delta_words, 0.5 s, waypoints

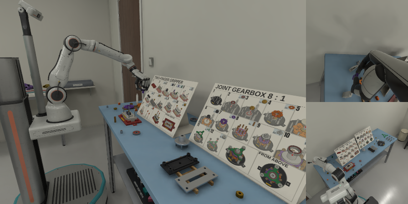R -85 281 1375, -2 100 1, 97 2 -26, 3, tips 24 48 154, 26 80 157, 9 64 89, -15 61 79, -31 60 72. Base. Camera 387, 0 26 96, 100 1 0

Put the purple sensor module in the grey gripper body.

R left 38 up 59 near 191 tipnear 2 ccw 25 tipleft 1 close 3t501507497i501493496m500500500r500500500l501499501 B500500500
